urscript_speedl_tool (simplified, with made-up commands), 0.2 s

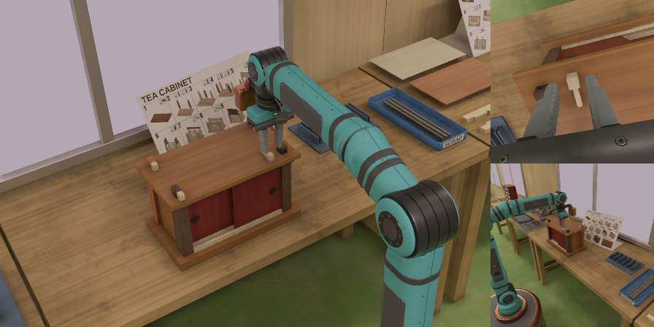R 18 974 1390, 0 100 0, -86 0 -51, 30. Base. Camera 2042, -3 59 80, 100 5 0

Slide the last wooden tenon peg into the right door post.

speedl(in_tool([-0.014, 0.000, 0.080, 0.00, 0.00, -0.04]), a=5)
rq_move(186)
set_base([0.000, 0.000, 0.00])
